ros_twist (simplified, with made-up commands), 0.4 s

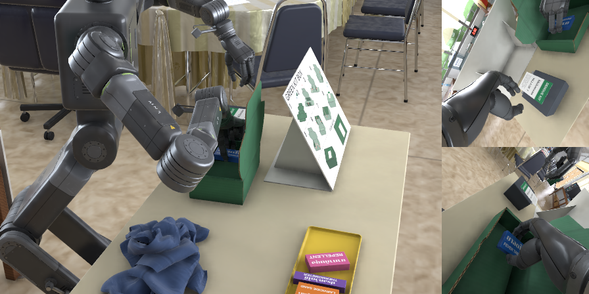R 324 -37 73, 16 -6 -99, 28 96 -1, 40, tips 15 19 124, 23 74 125, 6 74 125, -10 42 56, -22 42 51. L 370 265 173, 6 15 -99, -70 71 7, 26, tips 15 -27 124, 24 -67 125, 6 -67 125, -10 -40 66, -21 -40 60. Base. Camera 256 -1557 869, 3 89 -46, 100 -3 0

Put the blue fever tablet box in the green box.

right_twist: {linear: {x: 0.000, y: -0.001, z: -0.117}, angular: {x: -0.01, y: -0.07, z: 0.00}}
right_gripper: {position: 0.026}
right_thumb: {thumb_x: -0.002, thumb_y: -0.016, thumb_z: 0.005}
right_index: {index_x: 0.002, index_y: 0.008, index_z: 0.001}
right_middle: {middle_x: -0.001, middle_y: 0.011, middle_z: 0.004}
right_ring: {ring_x: 0.000, ring_y: 0.000, ring_z: 0.000}
right_little: {little_x: 0.000, little_y: 0.000, little_z: 0.000}
left_twist: {linear: {x: 0.000, y: 0.000, z: 0.000}, angular: {x: 0.00, y: 0.00, z: 0.00}}
left_gripper: {position: 0.026}
left_thumb: {thumb_x: 0.000, thumb_y: 0.000, thumb_z: 0.000}
left_index: {index_x: 0.000, index_y: 0.000, index_z: 0.000}
left_middle: {middle_x: 0.000, middle_y: 0.000, middle_z: 0.000}
left_ring: {ring_x: 0.000, ring_y: 0.000, ring_z: 0.000}
left_little: {little_x: 0.000, little_y: 0.000, little_z: 0.000}
cmd_vel: {linear: {x: 0.000, y: 0.000}, angular: {z: 0.000}}
